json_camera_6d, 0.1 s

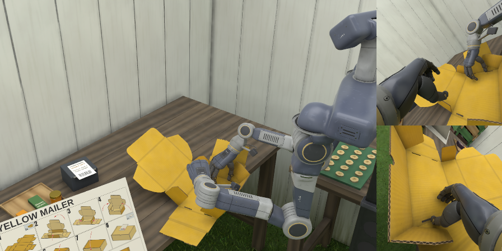R 144 231 1781, -1 87 50, -91 20 -37, 53, tips 15 13 125, 21 81 125, 4 81 125, -12 83 122, -27 84 109. L 45 185 1542, -9 35 93, 10 93 -35, 36, tips 15 -11 124, 15 -81 125, 6 -44 74, -10 -40 66, -22 -39 60. Base. Camera 1904, 0 -87 -50
{"right": {"position": [0.144, 0.231, 1.781], "rotation": [0.418, 0.458, -0.784, -0.908, 0.201, -0.367], "gripper": 0.053, "thumb": [0.015, 0.013, 0.125], "index": [0.021, 0.081, 0.125], "middle": [0.004, 0.081, 0.125], "ring": [-0.012, 0.083, 0.122], "little": [-0.027, 0.084, 0.109]}, "left": {"position": [0.045, 0.185, 1.542], "rotation": [0.991, -0.065, 0.121, 0.103, 0.933, -0.345], "gripper": 0.036, "thumb": [0.015, -0.011, 0.124], "index": [0.015, -0.081, 0.125], "middle": [0.006, -0.044, 0.074], "ring": [-0.010, -0.040, 0.066], "little": [-0.022, -0.039, 0.060]}, "base": [0.000, 0.000, 0.000]}

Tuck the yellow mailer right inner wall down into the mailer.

{"right": {"position": [0.162, 0.231, 1.806], "rotation": [0.394, 0.460, -0.795, -0.919, 0.197, -0.342], "gripper": 0.073, "thumb": [0.012, -0.006, 0.123], "index": [0.021, 0.082, 0.126], "middle": [0.004, 0.082, 0.125], "ring": [-0.012, 0.082, 0.122], "little": [-0.027, 0.084, 0.109]}, "left": {"position": [0.053, 0.174, 1.560], "rotation": [0.993, -0.058, 0.107, 0.091, 0.937, -0.338], "gripper": 0.036, "thumb": [0.015, -0.011, 0.124], "index": [0.015, -0.081, 0.125], "middle": [0.006, -0.043, 0.074], "ring": [-0.010, -0.041, 0.066], "little": [-0.021, -0.040, 0.059]}, "base": [0.000, 0.000, 0.000]}
